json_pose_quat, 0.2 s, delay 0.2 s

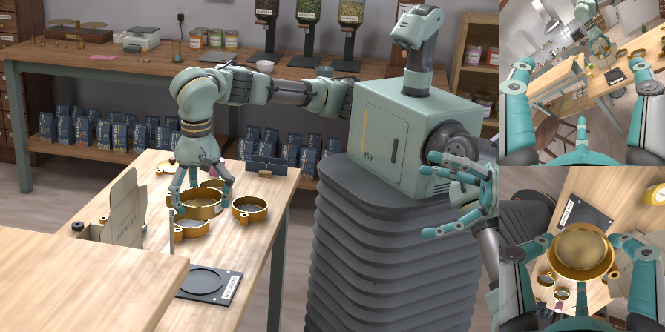R 569 -4 215, -4 4 -100, 76 -65 -6, 93, tips 0 -54 147, 45 25 147, -50 29 147. L 269 339 344, 80 -60 -7, -60 -80 -4, 142, tips 0 82 147, 71 -41 147, -71 -41 147. Base. Camera 1004 1058 801, -42 -81 -40, -90 44 4
{"right": {"position": [0.569, -0.004, 0.215], "rotation": [0.025, -0.908, -0.417, 0.011], "gripper": 0.093, "thumb": [0.000, -0.054, 0.147], "index": [0.045, 0.025, 0.147], "middle": [-0.050, 0.029, 0.147]}, "left": {"position": [0.269, 0.339, 0.344], "rotation": [0.202, 0.689, -0.247, 0.651], "gripper": 0.142, "thumb": [0.000, 0.082, 0.147], "index": [0.071, -0.041, 0.147], "middle": [-0.071, -0.041, 0.147]}, "base": [0.000, 0.000, 0.000]}

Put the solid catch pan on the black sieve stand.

{"right": {"position": [0.570, -0.001, 0.208], "gripper": 0.078, "thumb": [0.000, -0.039, 0.146], "index": [0.025, 0.014, 0.144], "middle": [-0.029, 0.017, 0.145]}, "left": {"position": [0.269, 0.340, 0.344], "rotation": [0.201, 0.688, -0.247, 0.651]}}
